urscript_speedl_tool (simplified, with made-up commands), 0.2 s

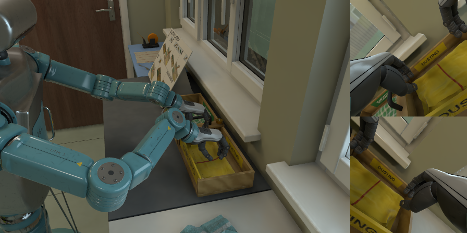R 118 622 786, 24 97 6, 94 -25 22, 17, tips 15 30 124, 21 63 125, 4 63 125. L 81 622 947, 24 97 5, -94 25 -22, 17, tips 15 -30 124, 21 -62 125, 4 -62 125. Base. Camera 735, -1 51 86, 100 2 0

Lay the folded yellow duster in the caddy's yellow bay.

right: speedl(in_tool([0.001, -0.135, -0.134, 0.42, 0.00, 0.00]), a=5)
right: rq_move(209)
right: set_thumb([0.000, 0.000, 0.000])
right: set_index([0.000, 0.000, 0.000])
right: set_middle([0.000, 0.000, 0.000])
left: speedl(in_tool([0.000, 0.136, -0.130, -0.40, -0.02, 0.01]), a=5)
left: rq_move(210)
left: set_thumb([0.000, 0.000, 0.000])
left: set_index([0.000, 0.000, 0.000])
left: set_middle([0.000, 0.000, 0.000])
set_base([0.000, 0.000, 0.00])
